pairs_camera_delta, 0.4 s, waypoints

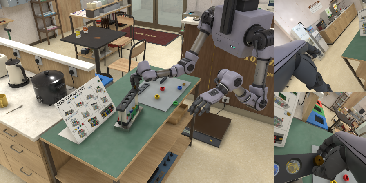R -14 -35 1760, 4 84 54, -49 -45 74, 32, tips 14 23 124, 22 69 125, 5 70 125, -12 43 57, -28 40 52. L 313 98 1231, -30 86 42, 86 4 51, 96, tips 15 12 123, 26 -105 124, 5 -106 125, -16 -106 122, -40 -102 103. Base. Camera 1116, -3 -84 -53

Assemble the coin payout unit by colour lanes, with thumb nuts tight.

R: position x=+0 y=+0 z=+0 rotation rx=-1.7 ry=-41.1 rz=-25.7 grip=+4 thumb thumb_x=+1 thumb_y=-1 thumb_z=+0 index index_x=+0 index_y=+2 index_z=+0 middle middle_x=+0 middle_y=+2 middle_z=+0 ring ring_x=+0 ring_y=-2 ring_z=+8 little little_x=+0 little_y=-2 little_z=+7 | L: position x=+0 y=+0 z=+0 rotation rx=-0.1 ry=+0.0 rz=+0.0 | base forward=+0 left=+0 turn_left=+0.0
